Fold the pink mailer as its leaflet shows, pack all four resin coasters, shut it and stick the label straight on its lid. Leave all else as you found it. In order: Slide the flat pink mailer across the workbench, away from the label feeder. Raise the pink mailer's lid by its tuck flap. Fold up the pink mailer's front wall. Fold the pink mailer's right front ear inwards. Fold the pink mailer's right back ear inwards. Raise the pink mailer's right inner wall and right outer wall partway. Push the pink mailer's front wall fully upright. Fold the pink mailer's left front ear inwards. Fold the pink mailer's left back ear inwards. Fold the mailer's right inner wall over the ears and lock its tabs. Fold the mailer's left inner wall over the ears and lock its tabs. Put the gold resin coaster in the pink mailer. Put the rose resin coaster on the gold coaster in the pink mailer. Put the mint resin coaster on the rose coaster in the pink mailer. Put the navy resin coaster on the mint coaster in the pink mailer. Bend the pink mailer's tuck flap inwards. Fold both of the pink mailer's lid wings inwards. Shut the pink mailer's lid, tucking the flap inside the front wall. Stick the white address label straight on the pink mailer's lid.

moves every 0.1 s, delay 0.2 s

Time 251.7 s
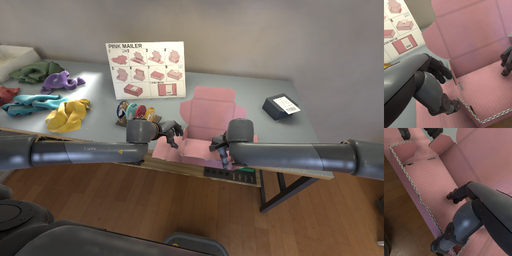C550 R528645331508596473474528593096t518491622i529604624m506607625r487540567e608564279 L482637347537593494484500401049t517486623i526421624m506420625r484420621e386566287 E510550

L522488506496493503500t500500501
L528488507495493504500
L528487507495493504500
L527486506496493504500
L521490505497494503500
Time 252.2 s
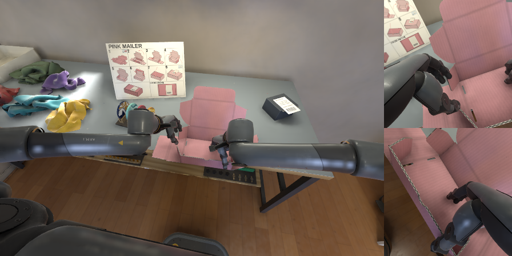C550 R528645331508596473474528593096t518491622i529604624m506607624r487540567e608564279 L486630348533594492494493400050t517487624i527420625m506420625r484420621e386563289 E510550

L510496504
L502500502
Rm500507500
hold
Rt499501500
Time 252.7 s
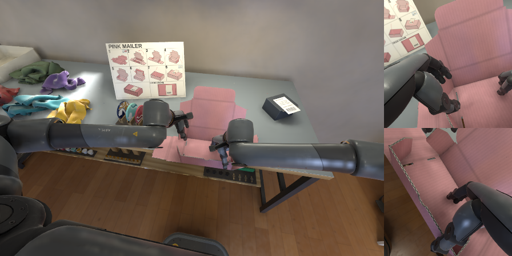C550 R528645331508596473474528593096t518491622i529604624m506607624r487540567e608564280 L493627349531595491501490401050t517487624i527420625m506420625r484420621e393566297 E510550

hold
L500502504
hold
hold
hold
hold
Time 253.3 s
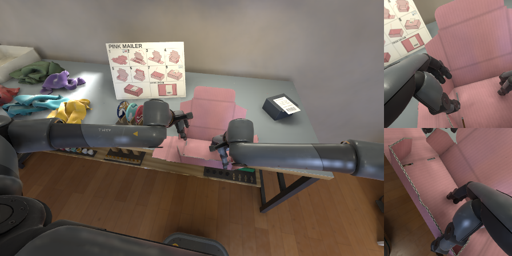C550 R528645331508596473475528593096t518491622i529604624m506607625r487540567e608564279 L493627350531595491501490401050t517487624i527420625m506420625r484420621e393566297 E510550

Rm500507499
hold
Lt500501500i500498501m500499500
Lt499508501i501490502m500494501r501508498
Rt498501500 Lt500517500i502483501m500485501r502527485
Lt500522498i502482499m500478500r503539461
Lt500519497i502485497m500480499r502529454
Lm500487499r500512464
Rm500507499 Lt500505499i501495498
Lr500500493
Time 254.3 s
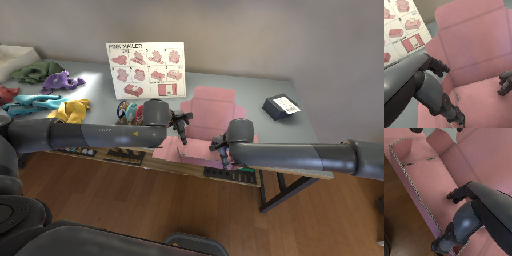C550 R528645331508596473475528593096t517492622i529604624m506607625r487540567e608564280 L492627350531595491501490401096t517511622i529397624m506396625r487460578e393566297 E510550

Rt499500501
Lr500500499
hold
Rt500502500
Rt500503500
hold
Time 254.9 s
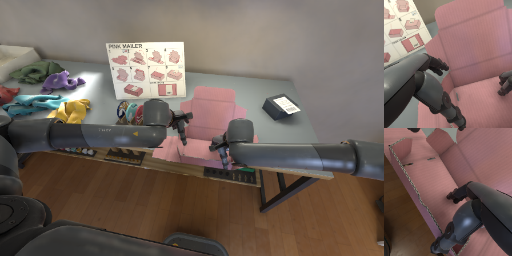C550 R528645331508596473475528593096t517489622i529604624m506607624r487540567e608564280 L492627350531595491501490401096t517513622i529394623m506393625r487460567e393566297 E510550

hold
hold
hold
hold
hold
hold
hold
hold
hold
Rt500501500
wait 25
Rm500507500
hold
hold
hold
Rm500507499
hold
L501502503
L503505506499498500500
L505507508499497500500
Rm500507499 L505507508499497500500e507502507
L504508505499498500500e505502505
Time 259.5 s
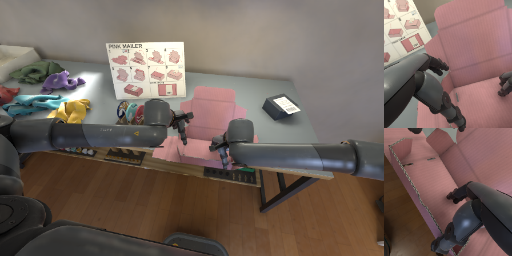C550 R528645331508596473474528593096t518492622i529604624m506607625r487540567e608564280 L493628351531595491502489401096t517513622i529394623m506393625r487460567e394567298 E510550

L501511499
L500511491500499500500
L502506488501497500500
L503503487501496500500m500501500
L503503486500495500500
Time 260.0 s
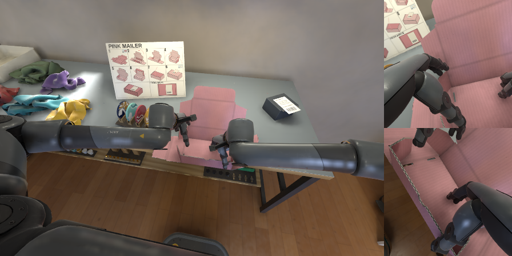C550 R528644331508596473474528593096t518492622i529604624m506607625r487540567e608564279 L494632350531594491506488401096t517513622i529394623m506392625r487460567e396569299 E510550

Rt499500500 L503505486499495500500
Rm500507499 L503507486499495500500m500505501
L503507489499496500500m500506501
Lm500507501
hold
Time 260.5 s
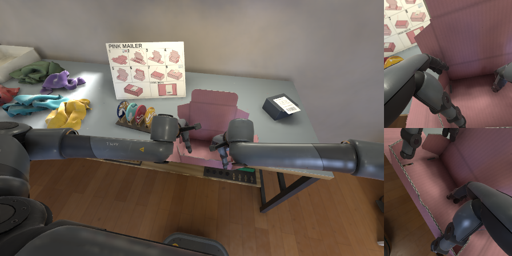C550 R528644331508596473474528593096t518491622i529604624m506607624r487540567e608564280 L496632343532595497515491401096t517513622i529394623m506389623r487460567e397573298 E510550

L500505501m500505502
hold
hold
hold
Lm500501501
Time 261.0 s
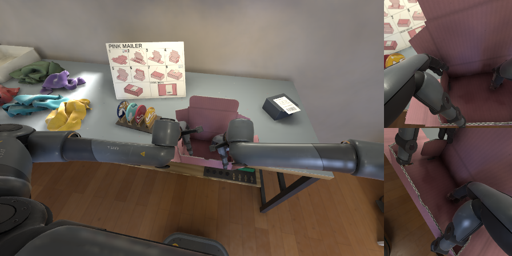C550 R528644331508596473475528593096t518491622i529604624m506608624r487540567e608564280 L496632342532595497517492402096t517513622i529394623m506395624r487460567e397574298 E510550

hold
Lm500500501
hold
Rm500506500 Lm500500501
Lm500499500
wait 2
Lm500499500
hold
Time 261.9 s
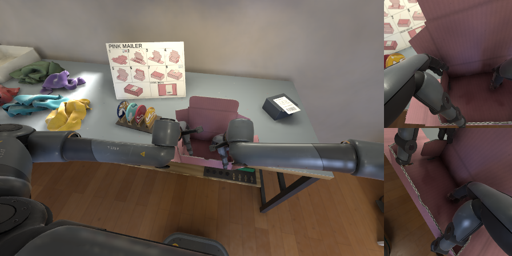C550 R528644331508596473475528593096t518491622i529604624m506607625r487540567e608564280 L496632342532595497517492402096t517513622i529394623m506394625r487460567e397574298 E510550

hold
Lm500499501
Rm500506499
hold
hold
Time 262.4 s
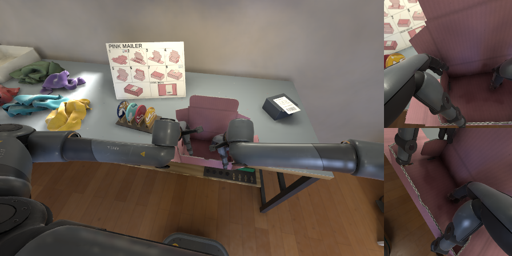C550 R528644331508596473475528593096t518491622i529604624m506607625r487540567e608564280 L496632342532595497517492402096t517513622i529394623m506392625r487460567e397574298 E510550

Rm500505500
L500506502497500500500m500502500
Rt498501500
hold
hold
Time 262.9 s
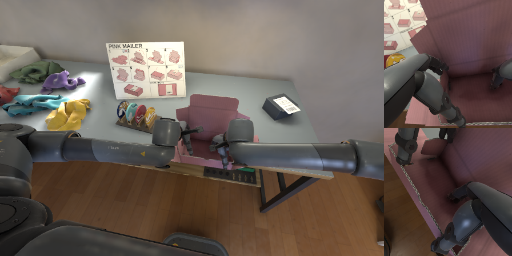C550 R528644331508596473475528593096t518491622i529604624m506608624r487540567e608564280 L497632342532595497517492402096t517513622i529394623m506391624r487460567e397574298 E510550

Lm500503501
hold
Rt499501501m500505500 Lm500503502
Lm500503502
hold
Rt500502500 Lm500503501
Rm500504500
L499507501498501500500m500504501
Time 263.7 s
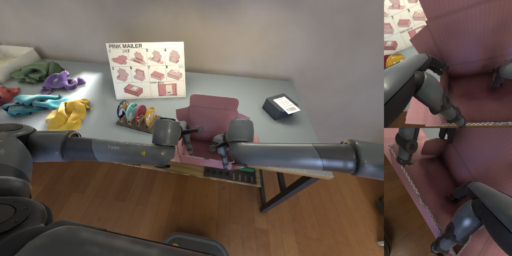C550 R528644331508596473475528593096t517490622i529604624m506608625r487540567e608564280 L497632342532595497517492402096t517513622i529394623m506392625r487460567e397574298 E510550

L499509499502502500500
L499511497505503501500
L499512498505502501500
L500511500504501501500m500502501
hold
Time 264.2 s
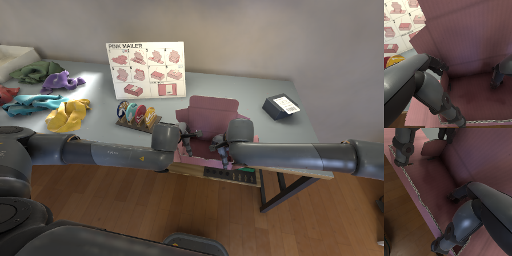C550 R528644331508596473475528593096t517491622i529604624m506607625r487540567e608564280 L496633341531595503514498401096t517513622i529394623m506393625r487460567e397576297 E510550

L500508501
hold
hold
Lt500499500
hold
hold
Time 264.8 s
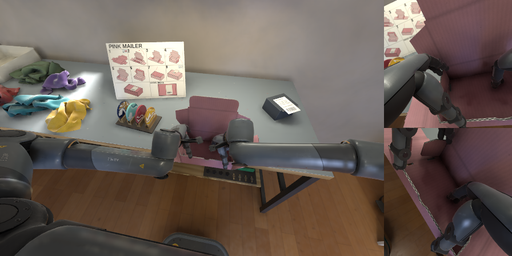C550 R528644331508596473475528593096t518491622i529604624m506607625r487540567e608564280 L496634341530595508514504401096t517514622i529394623m506393625r487460567e397577296 E510550

Lt500499501
Lm500501501
hold
hold
Rm500503499
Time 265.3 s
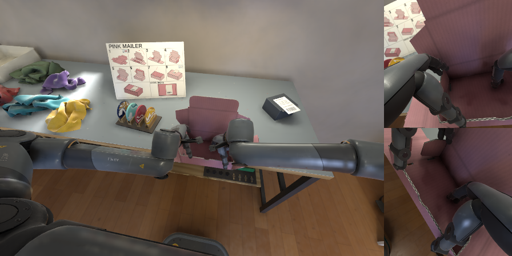C550 R528644331508596473475528593096t518491622i529604624m506608625r487540567e608564280 L496634341530595508514504401096t517513622i529394623m506393625r487460567e397577296 E510550

hold
Rm500503500 Lt499498501
hold
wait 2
Lm500502500
Rm500502501
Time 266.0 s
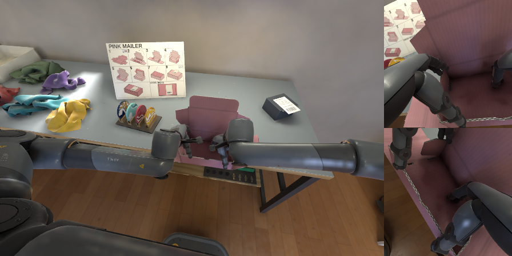C550 R528644331508596473475528593096t518491622i529604624m506608624r487540567e608564280 L496634341530595507514503401096t517513622i529394623m506392624r487460567e397577296 E510550

hold
hold
Lm500503501
hold
hold
hold
hold
Lm500503502
hold
hold
hold
hold
Rm500502501 Lm500503501
hold
hold
hold
hold
Rm500502500
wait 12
Lm500503500
Rm500501500
hold
hold
hold
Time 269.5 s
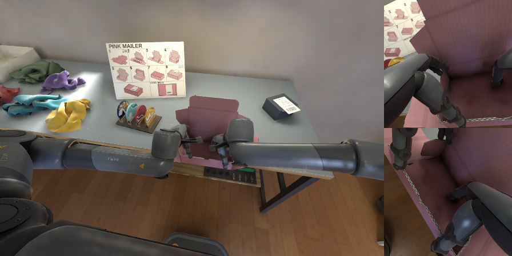C550 R528644331508596473475528593096t518491622i529604624m506607624r487540567e608564280 L496634341530595507514503401096t517513622i529394623m506393624r487460567e397577296 E510550

Rm500501501
Lm500503502
R501507498497499501500t499510504i500498501m500497501
R502499495498499507500t499508503i499492501m500491501
R502487492499500513500t499506501i499489500m500487500
R505471494500500516500t500501500i499489500m500489500 L500508501498500500500
R508460495502498517500i499490500m500489500 Lt499498500
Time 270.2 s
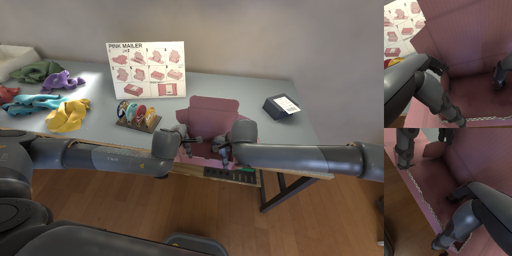C551 R528643329502596473472527592087t517496624i528598625m506602625r487540567e610564277 L496634340530595507514503401096t517513622i529394623m506394625r487460567e397577296 E510550

R517455500507491515500t500497500i499489500m500488500
R527457504512483512500i499490500m500488500e521461461 Lm500502501e500500500
R533465505513481510500t500508501i500500499m500499500 Lt500496501
R535473504512483509500t501524501i500495500m500494499r500500497 Lm500502501
R536480502511485508500t500503500i500498500m500497500r500499500 Lt500497501
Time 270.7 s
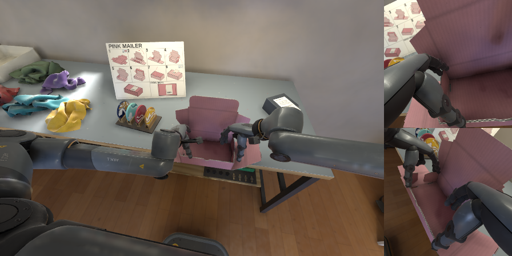C550 R536621329480596483452505587071t517494624i527582625m506583625r487540567e622551260 L496634340530595508514504401096t516513621i529394623m506393625r487460567e396577296 E510550

R537490500511486507500t500501499m500496500r500500501
R538499497510486506500t500501499e505502475
R539503496509486506500t500507499e505512478 Lm500501501
R543504494510484507500i500499500m500499500e505519478
R547505494512482508500t500511499i499493499m500493498r500500498e504524484
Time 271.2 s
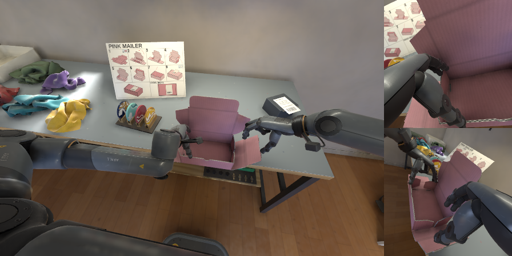C550 R556614329469595497431480570056t517507624i527580625m506580625r487540567e626541242 L496634340530595508514504401096t517513621i529394623m506393625r487460567e397577296 E510550

R546515495513480510500t500502500i500501500m500501500r500500499e502532494
R542529497515479511500t500501500i500502500m500502500e499548503
R527545502515478511500r500500501e492570512 Lt501496501
R508558505515478510500e481580522
R488546506510485509500
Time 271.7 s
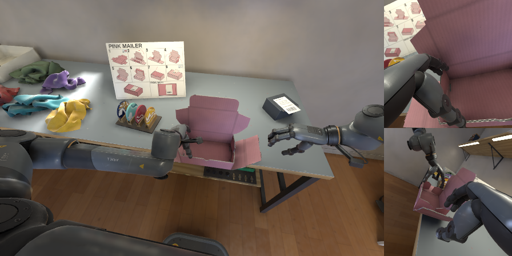C550 R579622327452588508419453534049t517514624i527579625m506580624r487540566e628556236 L496634340530595508514504401096t517513621i529394623m506392625r487460567e397577296 E510550

R476520505504493506500 Lm500503501
R473500505501498502500
R474492504 Lt500498500
R473494504m500500501
R473496505 Lt500497500m500504501
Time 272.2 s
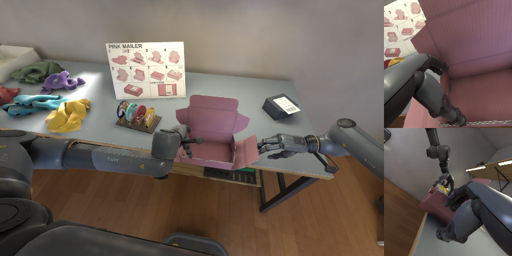C550 R571634330440579510421439512050t517514624i527580625m506581624r487540567e621581244 L496634341530595508514504401096t518511622i529394623m506392624r487460567e396577296 E510550

R469498507499500500500e498501507
R465501507500500501500e496505509 Lm500504501
R463502507500500500500e495506510 Lt499497500m500504501
R463502507499500498500e496503511
R467505507498500491500
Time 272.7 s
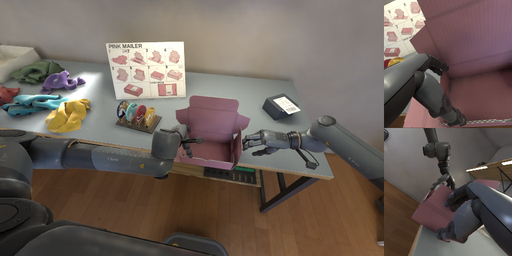C550 R554632332440579510422439512050t517514624i527580625m506580625r487540567e620581246 L496634340530595507514503401096t518511622i529394623m506393624r487460567e396577296 E510550

R471509506497500484500
R476510505497500480500i500503500
R483510504497500478500
R490508503497500478500m500502501 Lm500503502
R494505502497500480500 Lt498497501
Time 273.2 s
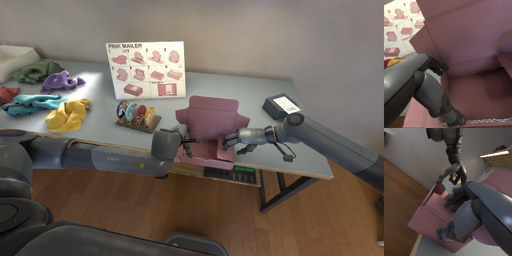C550 R539635334461592506409461514049t517514624i527580624m506579624r487540567e619578254 L496634340530595507514503401096t518510621i529394623m506393624r487460567e396577296 E510550

R496503502498501487500e498485514
Rm500501500
hold
Lm500502501
hold
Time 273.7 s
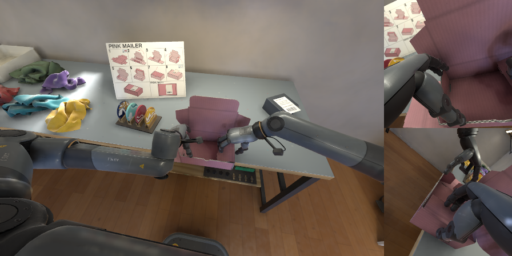C550 R538637334484599503403484516050t517514624i527580624m506581625r487540567e618570262 L496634340530595508514504401096t518511622i529394623m506394625r487460567e397577296 E510550

hold
Rm500499500
Lm500501500
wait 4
Rm500498499
hold
Rm500498500
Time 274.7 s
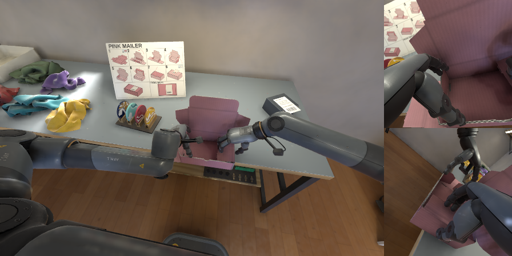C550 R537637334484599503403484516050t517514624i527580624m506581625r487540567e618570262 L496634340530595507514503401096t517511622i529394623m506393624r487460567e397577296 E510550

Lm500501501
hold
hold
hold
hold
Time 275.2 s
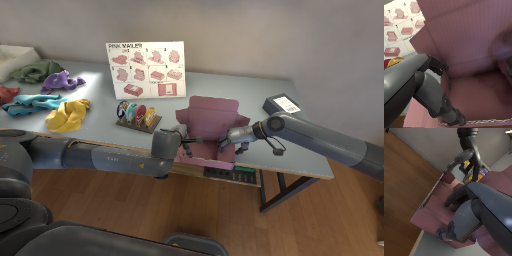C550 R537637334484599503403484516050t517514624i527580624m506580624r487540567e618570262 L496634340530595507514503401096t517511622i529394623m506393624r487460567e397577296 E510550

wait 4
Rm500500501 Lm500501501
Lm500501501
Lm500501501
Rm500501500 Lm500502501
Lm500502502
Rm500501499
hold
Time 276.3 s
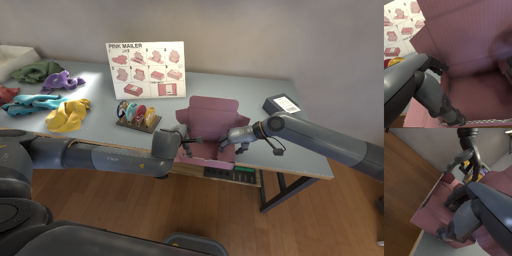C550 R537637334484599503403484516050t517514624i527580624m506580625r487540567e618570262 L496634340530595507514503401096t517510622i529394623m506393624r487460567e396577296 E510550

Lm500501501
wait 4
Rm500499501
Lm500501500
hold
hold
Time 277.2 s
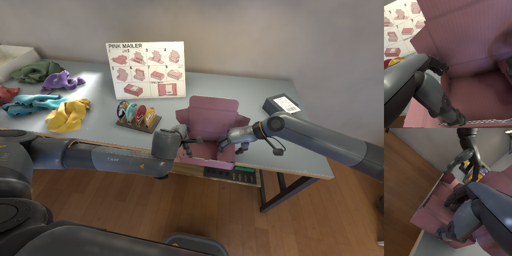C550 R537637334484599503403484516050t517514624i527580624m506580624r487540567e618570262 L496634340530595508514504401096t517510622i529394623m506393625r487460567e397577296 E510550

hold
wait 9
Rm500500499
hold
hold
hold
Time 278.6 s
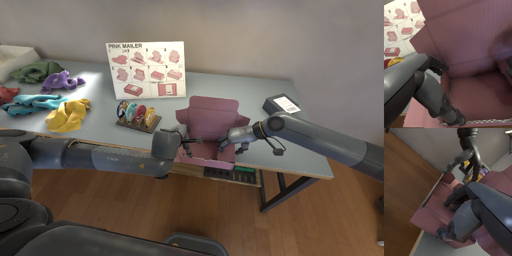C550 R537637334484599503403484516050t517514624i527580624m506580624r487540567e618570262 L496634340530595507514503401096t517510622i529394623m506393624r487460567e397577296 E510550

hold
R503504501499500497500t500503500i500497500m500497501
R505507500499500494500t500505500i500495500m500496501
R504507500499500493500
R503506501498500493500t500504500i500495500m500499499
R502505501498500494500t500504500i500501500m500500499 Lm500501501
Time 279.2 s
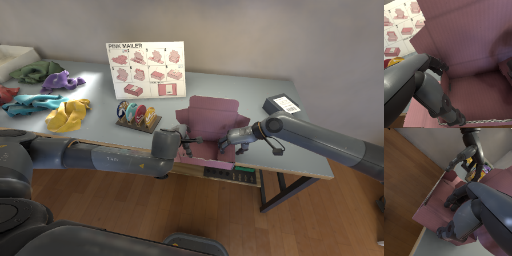C550 R539639334489599502402489516046t517517624i526577624m506581625r487540567e618569263 L496634340530595507514503401096t517510622i529394623m506393624r487460567e397577296 E510550

R502505501499500494500
R502505501499500494500t500504500
R502505501499500494500t500504500
R502505501499500495500
R502505501499500496500t500504500
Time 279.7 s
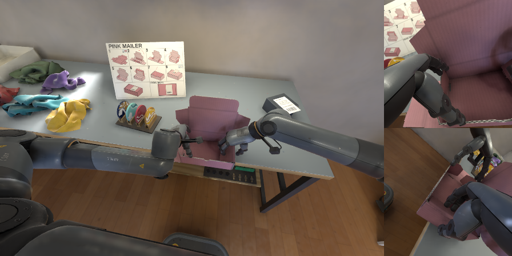C550 R540641334501600500401501516041t517522624i526578624m506580624r487540567e617568266 L496634340530595507514503401096t517510622i529394623m506393624r487460567e397577296 E510550

R502504501
R502503501t500503500
R503502500t500503500
R503502500t500503500 Lt498497500
R503502501i500500501
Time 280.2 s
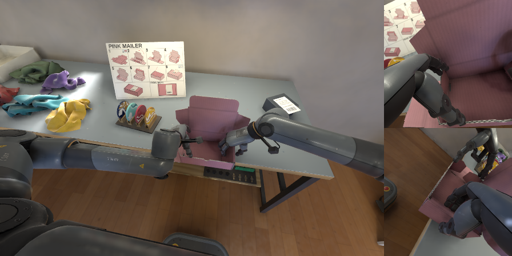C550 R541642334505600499401505516036t517527624i526579624m506580624r487540567e616568267 L496634340530595507514503401096t517510622i529394623m506393624r487460567e397577296 E510550

R503502501t500502500i500499500
Rt500503500i500499500m500500501
R502502501i500499500m500500501
Rt499503500m500499500 Lm500502501
Rt499503500i500499500
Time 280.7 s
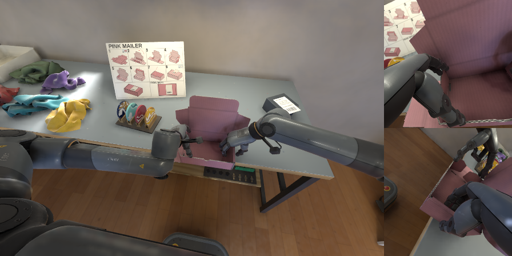C550 R542642334505600499401505516034t517531624i527581625m506582625r487540567e617567266 L496634340530595507514503401096t517510621i529394623m506393625r487460567e397577296 E510550

Ri500500499
Rt500503500m500499500
Rt500503500
Ri500499501m500499500
Rt500503500
Rt500503500
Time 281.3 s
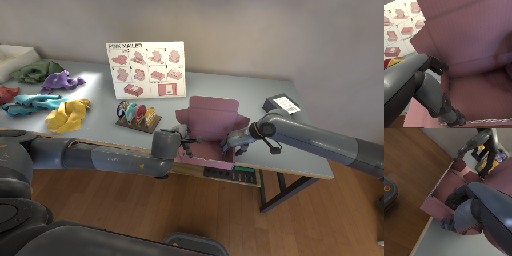C550 R543642334505600499401505516030t517535624i527582624m506582625r487540567e617567266 L496634340530595507514503401096t517510621i529394623m506393625r487460567e397577296 E510550

Rt500503500i500500499
Rt500503500i500500499
Rt500503500
Rt501504498i500497500m500497499
R500501501t501505497i500496500m500496499r500500499
Ri500495500m500495499r500500498
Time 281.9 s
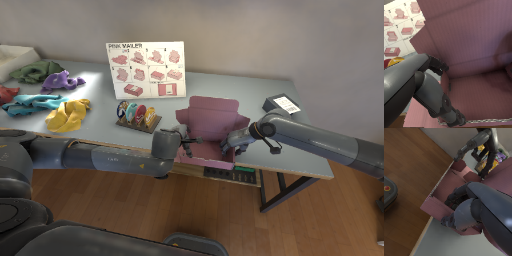C550 R543642333505600499401505516026t517540624i527583624m506582625r487540567e617567266 L496634340530595507514503401096t517510621i529394623m506393625r487460567e397577296 E510550

Rt501506498r500500497 Lm500502501
Rt501507498i500495500m500495499
Rt501508498r500500498
Rt501508497m500495499
R501500501t501509497i500496500r500501498
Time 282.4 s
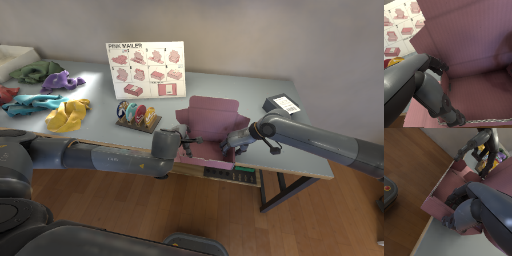C550 R543642333505600499401505516022t517541623i527580624m506580624r487540564e617567266 L496634340530595507514503401096t517510621i529394623m506393625r487460567e396577296 E510550

Rt501510497i500495500
R502501501t501510497m500495500
R503501501t502511496i500494499r500500499
Rt502511495i500494499m500494499 Lm500502501
Rt502511495i500493499m500493498
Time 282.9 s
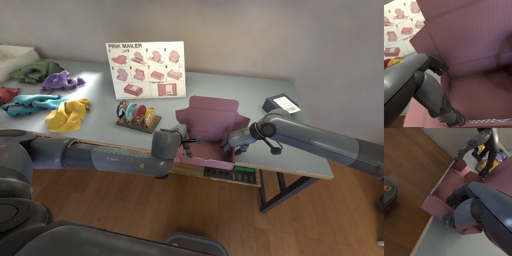C550 R543642333505600499401505516017t517544622i526578625m506578624r487541562e617567265 L496634340530595507514503401096t517510621i529394623m506393625r487460567e396577296 E510550

Rt502512495i500492499m500492498r500500499
hold
Rt502513495i499491499
Rt502514494m500491498
Lt499498500
Rt502516493i499489499m500490498r500501499
Rt503517492i499489498 Lt499498501
Rt503518492i499488498m500489497r500501499
Rt503519491m500488497r500500499 Lt499497501
Lm500502501
